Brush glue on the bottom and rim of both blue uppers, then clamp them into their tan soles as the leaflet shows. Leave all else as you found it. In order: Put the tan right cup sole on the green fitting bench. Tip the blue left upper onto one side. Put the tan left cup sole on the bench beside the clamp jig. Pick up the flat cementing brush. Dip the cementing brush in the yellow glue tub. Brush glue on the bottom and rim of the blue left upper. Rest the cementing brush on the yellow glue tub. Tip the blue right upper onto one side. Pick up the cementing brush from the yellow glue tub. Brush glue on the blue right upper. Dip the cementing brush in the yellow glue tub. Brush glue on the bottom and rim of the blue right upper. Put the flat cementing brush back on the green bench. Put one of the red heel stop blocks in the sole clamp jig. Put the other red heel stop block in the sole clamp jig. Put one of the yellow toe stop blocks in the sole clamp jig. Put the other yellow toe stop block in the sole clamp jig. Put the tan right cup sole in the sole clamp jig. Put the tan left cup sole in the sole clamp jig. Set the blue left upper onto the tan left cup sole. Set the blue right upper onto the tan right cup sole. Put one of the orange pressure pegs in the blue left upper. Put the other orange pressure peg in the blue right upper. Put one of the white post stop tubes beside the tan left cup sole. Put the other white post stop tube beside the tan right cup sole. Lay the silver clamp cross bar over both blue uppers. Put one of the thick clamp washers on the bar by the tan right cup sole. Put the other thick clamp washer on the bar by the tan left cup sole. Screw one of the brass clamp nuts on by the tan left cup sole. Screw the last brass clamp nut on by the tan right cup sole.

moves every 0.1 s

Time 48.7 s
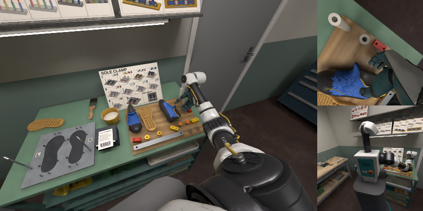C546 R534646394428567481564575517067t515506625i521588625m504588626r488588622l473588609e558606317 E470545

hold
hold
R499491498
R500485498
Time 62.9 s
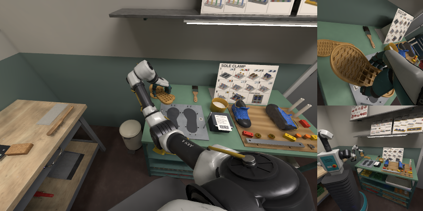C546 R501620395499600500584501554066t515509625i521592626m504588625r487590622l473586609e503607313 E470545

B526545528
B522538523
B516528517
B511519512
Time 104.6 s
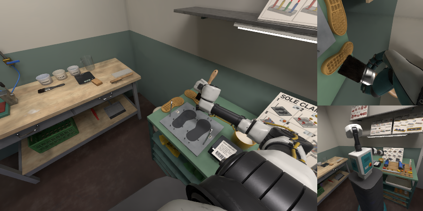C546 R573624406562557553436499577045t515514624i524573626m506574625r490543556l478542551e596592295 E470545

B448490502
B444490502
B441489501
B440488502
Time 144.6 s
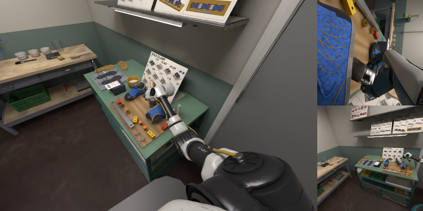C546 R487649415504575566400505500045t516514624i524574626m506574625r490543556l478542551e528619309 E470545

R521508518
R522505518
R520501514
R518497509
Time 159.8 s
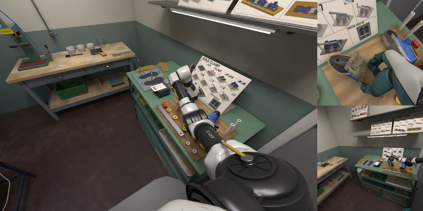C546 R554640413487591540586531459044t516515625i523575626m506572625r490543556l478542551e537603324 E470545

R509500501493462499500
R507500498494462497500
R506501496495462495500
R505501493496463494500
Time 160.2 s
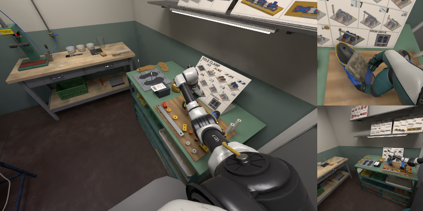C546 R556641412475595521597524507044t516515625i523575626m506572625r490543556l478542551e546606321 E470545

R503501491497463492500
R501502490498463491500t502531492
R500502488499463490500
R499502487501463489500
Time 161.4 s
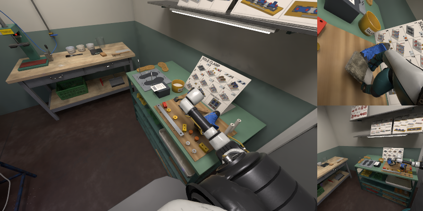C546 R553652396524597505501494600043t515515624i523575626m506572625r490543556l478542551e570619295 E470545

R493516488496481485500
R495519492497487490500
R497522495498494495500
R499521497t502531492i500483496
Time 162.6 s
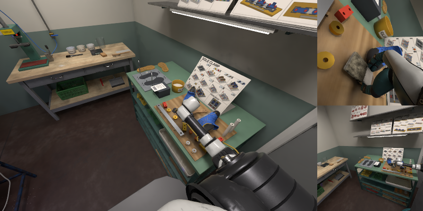C546 R552660394535593509484496599044t515514624i524573626m505571624r490543556l478542551e566624292 E470545

R500499500498501500500
hold
hold
hold
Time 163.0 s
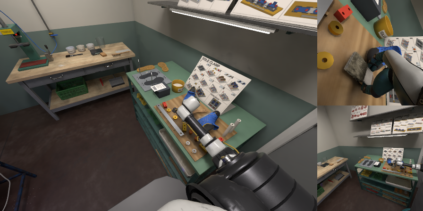C546 R552660394535593508484497599044t514514624i524574626m506572625r490543556l478542551e566624291 E470545

hold
R499498500500500500500
hold
hold
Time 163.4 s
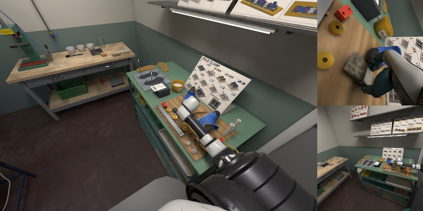C546 R552660393535593509484497599044t514514624i524574626m506572625r490543556l478542551e566624290 E470545

hold
R499498499500500500500
hold
Rt504531493i498483496m500487496
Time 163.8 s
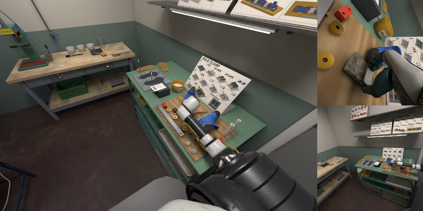C546 R552660393535593509484497599044t514514624i524574626m506572625r490543556l478542551e566624290 E470545

hold
Rt503526495i499485497m500489496
R500499500499500500500t501511499i500494499m500495499
R500500499497501500500t499499500i500501500m500501500
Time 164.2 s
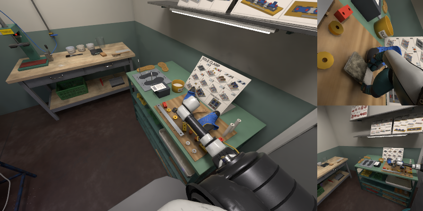C546 R552660393535593508484498599045t515513624i524574626m506572625r490543556l478542551e566624291 E470545

R500500499t499497500i500503500m500503500
Rt500496500i500505500m500506500
Rt500489499i500514499m500517500r500498504l501498502
Rt501493500i500511500m500519501r500499504l500499503
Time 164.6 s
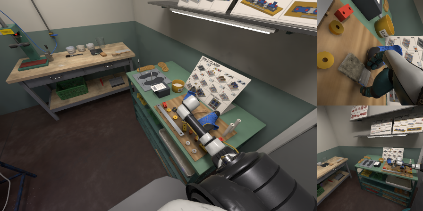C546 R552660393535593506485499599062t514506624i524584625m506581625r490542558l478541552e566624291 E470545

Rt501497500m500518500r500498507l501498506
Rm500511499l500500504
Rt500502500r500500503l500500502
Rm500504500r500500502l500500502
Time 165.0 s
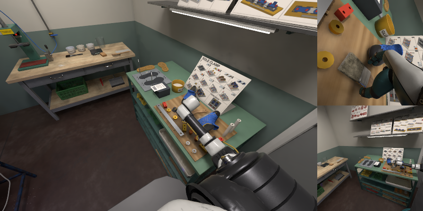C546 R552660393535593506485500599070t515505624i524588626m506594624r490541563l478540557e566624291 E470545

R499497500m500501501r500500502
Rm500500501
R500488500m500498501r500500502l500500501
R500476500500500501500m500497500
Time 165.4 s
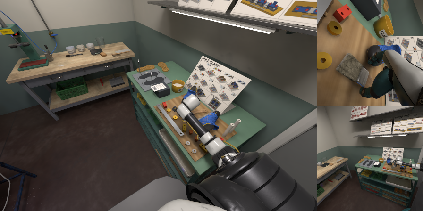C546 R552657393535594506485499599070t515506624i524588626m506593625r490541566l478540559e566623292 E470545

R501470500499500506500m500495500
R502472499497499513500m500496500l501499501
R503478498495499518500
R503484498495499521500i500499500
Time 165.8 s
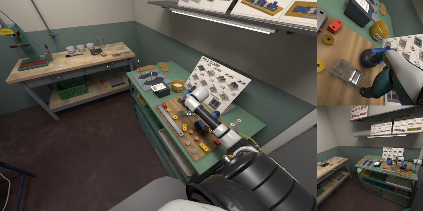C546 R553648393517599502484501599067t515506624i524588626m506588625r490541566l479539560e579613295 E470545

R503489498495500518500
R501491498496500514500
R499494499498500508500
hold
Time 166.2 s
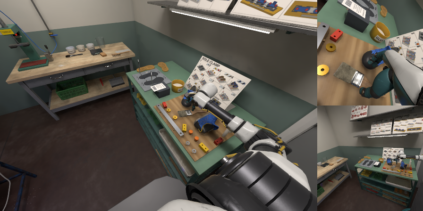C546 R552645393500600497483502599067t515506624i524587626m506588625r490541566l479539560e590601296 E470545

hold
R500499499
hold
hold
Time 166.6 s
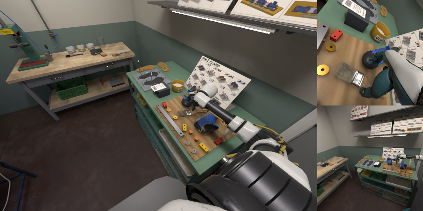C546 R553645393500600497483503599067t515506624i524587626m506588625r490541566l479539560e591600296 E470545

hold
hold
R499499500
hold
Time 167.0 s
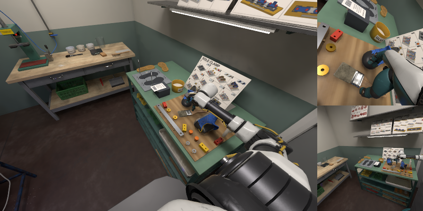C546 R553645393500600497483502599067t515506624i524587626m506588625r490541566l479539560e591600296 E470545

R499499500
hold
hold
R499510498501500500500
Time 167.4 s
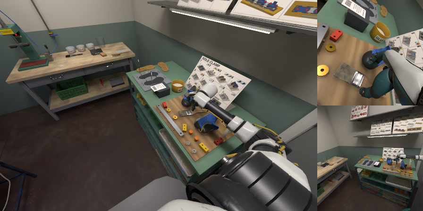C546 R553646393500600498483502599067t515506624i524587626m506588625r490541566l479539560e590601296 E470545

R499523497502500500500
R499530497
R499529498502499500500
R499526498
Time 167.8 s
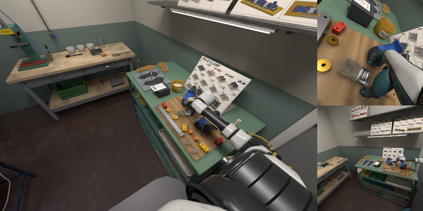C546 R553658392499600500483500598067t515506624i524587626m506588625r490541566l479539560e586608293 E470545

R499522498
R499512499
hold
R500500500
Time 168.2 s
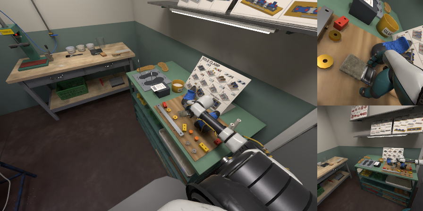C546 R553663392499600501483499598066t515506624i524587626m507587625r490541566l479539560e583612291 E470545

hold
hold
R499500500
R499502500m499502500
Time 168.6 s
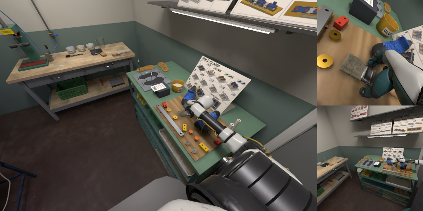C546 R553663392500600501482499598066t515506624i524587626m507586625r490541566l479539560e583612291 E470545

R499503500
R499504500m499503500
R499503500
R499499500500500500500
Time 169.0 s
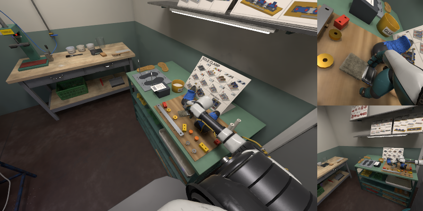C546 R553664392500600501482499598066t515506624i524587626m506586625r490541566l479539560e582613292 E470545

Rm500504500
hold
hold
hold
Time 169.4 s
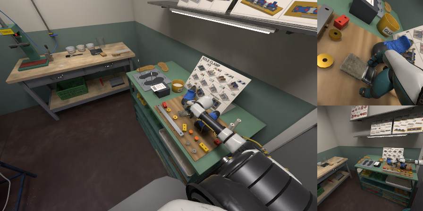C546 R553664392499600501482499598067t515505624i524587626m506587625r490541566l479539560e582613291 E470545

hold
Rt500506501i500497500m500497501
R500499500499501499500t500506500m500496500
Ri500496500m500495500
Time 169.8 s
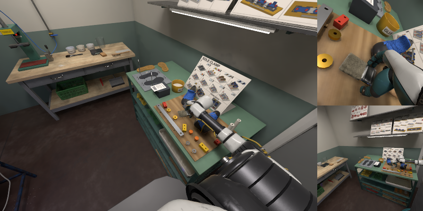C546 R553664392500600500483500599060t515510625i524585626m506585625r490541566l479539560e582613291 E470545

R499499499500500500500t500504500i500496500m500495500
Rt500504500i500496500m500495500
Rt500504500i500495500m500495500
Rt500504500i500495500m500495500
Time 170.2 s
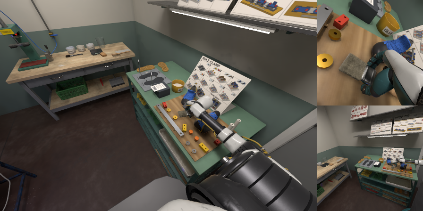C546 R553664392500600500483500599051t515514624i524580626m506579625r490541566l479539560e582613291 E470545

Rt500504500i500495500m500495500
Rt500504500i500494500m501500500
Rt500499500i500498500m500501500
Rt501510499i499495499m500495499r500500499l500500499
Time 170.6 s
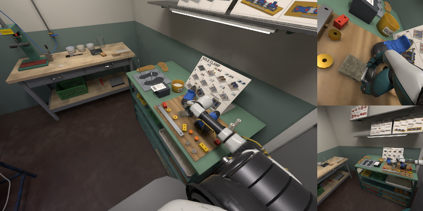C546 R553664392500600500483500599049t515513625i524577626m506578625r490541566l479539560e582613291 E470545

Rt502522496i498490498m499489497r500500497l500500497
Rt503532493i498485497m500485496l501500497
Rr500500497
Rt502532492i499484497m500485496r500500497l501501497
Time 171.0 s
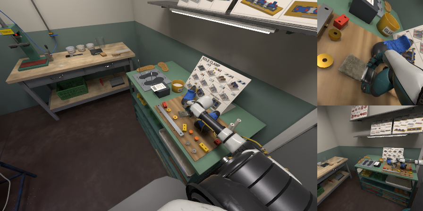C546 R553664392500600500483500599045t515516624i524576625m507576625r490541563l479539557e582613291 E470545

Rt502531492
Rr500500497
R499497500r500500497l500500498
R499486500
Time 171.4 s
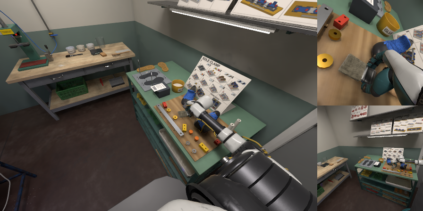C546 R553664392500600500483500599045t515516624i524576625m507576625r490540559l479540553e582613291 E470545

R500471502501499498500r500501497l500500498
R502460509503495491500
R504454518506491483500
R506450526508487477500r499501499l500501499
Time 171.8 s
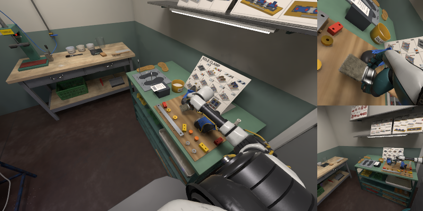C546 R555647398516599507474497597045t515516624i524576625m507576625r490541557l479540552e584608296 E470545

R507447530509485473500
R508448529509485473500
R507453525508487476500r500501499l500501499
R506463519506490481500
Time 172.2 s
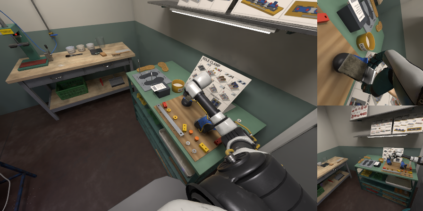C546 R560627410546586524455500589045t515516624i524576625m507576625r490542556l478541551e575608305 E470545

R504473513505493487500
R502485506503496493500
hold
R500498499
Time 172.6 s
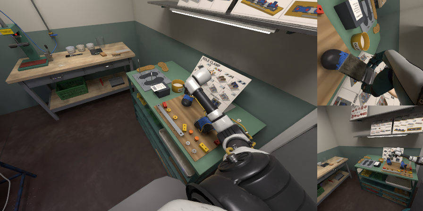C546 R561622413552580529450501587045t515516624i524576625m507576625r490543556l478542551e572608308 E470545

hold
hold
B502500500
B508500500
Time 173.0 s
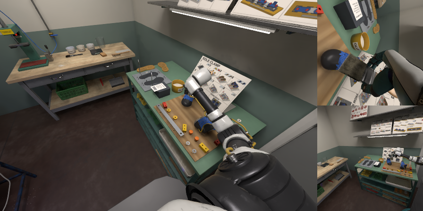C546 R561622413552580529450501587045t515516624i524576625m507576625r490543556l478542551e572608308 E470545

B517500500
B526501500
B534501500
B540501501
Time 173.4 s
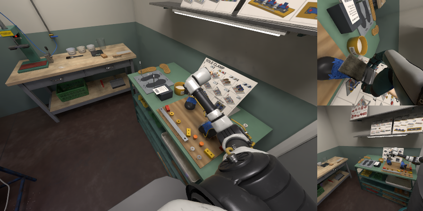C546 R561622414552580529450501587045t515516624i524576625m507576625r490543556l478542551e572608307 E470545

B543500501
R499498499 B544500500
B544501500
B540501501
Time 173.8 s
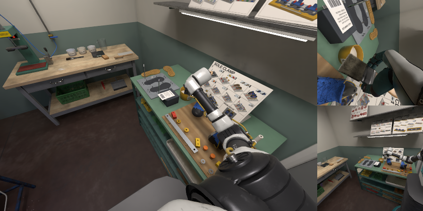C546 R561622413552580529450501587045t515516624i524576625m507576625r490543556l478542551e573608305 E470545

B535501501
B528500500
B519500500
B510500500
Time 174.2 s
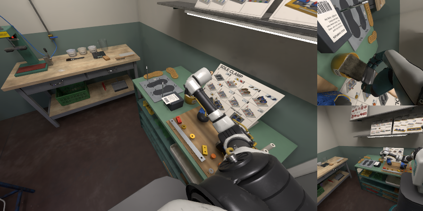C546 R561622412552580529450501587045t515516624i524576625m507576625r490543556l478542551e574608305 E470545

hold
hold
hold
hold
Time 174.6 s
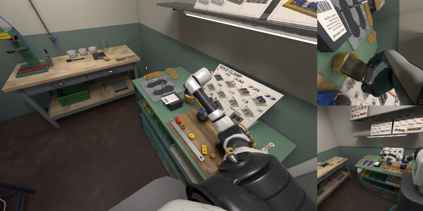C546 R561622413552580529450501587045t515516624i524576625m507576625r490543556l478542551e572608308 E470545

hold
hold
hold
hold
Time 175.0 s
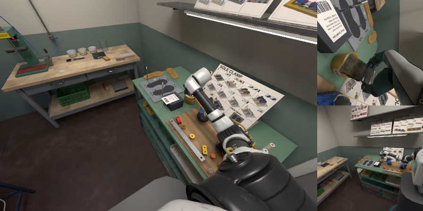C546 R561622413552580529450501587045t515516624i524576625m507576625r490543556l478542551e572608307 E470545

R500498500501500499500
R504500509503500496500
R508502521506500492500
R513504533508500487500
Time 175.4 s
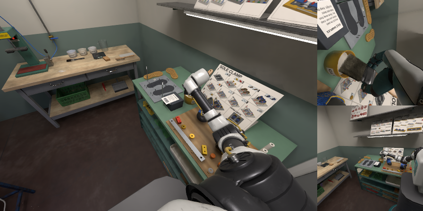C546 R564623420558575533450500587045t515516624i524576625m507576625r490543556l478542551e567609309 E470545

R515505540510500483500
R513504535509500485500
R509503525507499488500
R505500513504499493500
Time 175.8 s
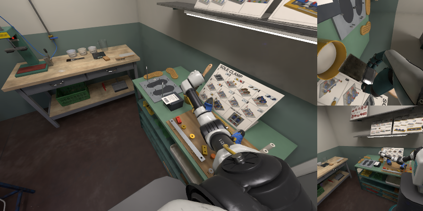C546 R569625433570559540450501587045t515516624i524576625m507576625r490543556l478542551e555609315 E470545

hold
hold
R500497498501500500500
hold
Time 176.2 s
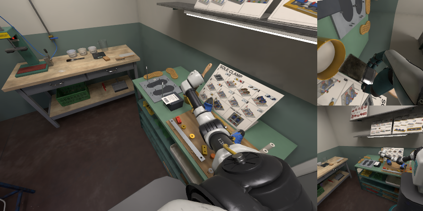C546 R570625434571558541450500587045t515516624i524576625m507576625r490543556l478542551e554609316 E470545

hold
hold
R499497498
R499496497
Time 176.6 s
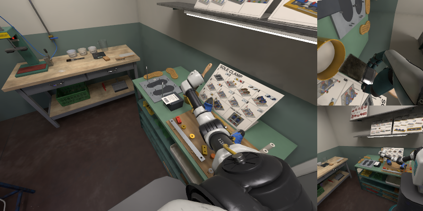C546 R569625434571558541450500587045t515516624i524576626m507576625r490543556l478542551e554609316 E470545

hold
hold
hold
R499509498
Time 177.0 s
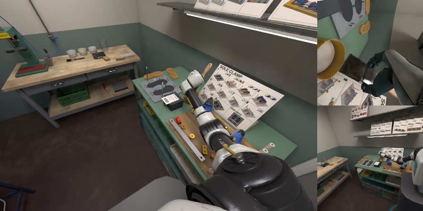C546 R570625433571558541450500587045t515516624i524576625m507576625r490543556l478542551e554609316 E470545

R498521497501500499500
R497528496
R496528497502501499500
R496525497
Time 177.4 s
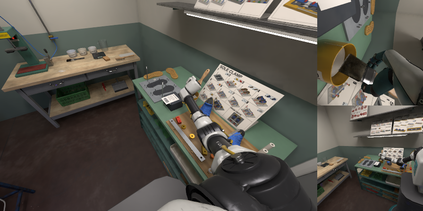C546 R568637433572556541451499587045t515516624i524576625m507576625r490543556l478542551e552612314 E470545

R496522496
R497520496
R498517497
R500509499
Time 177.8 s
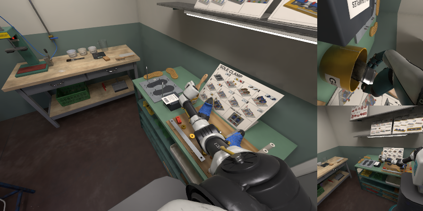C546 R568645432572556541451499587045t515516624i524576625m507576625r490543556l478542551e550614313 E470545

R503502501
R504498501
R505497501
R503497500
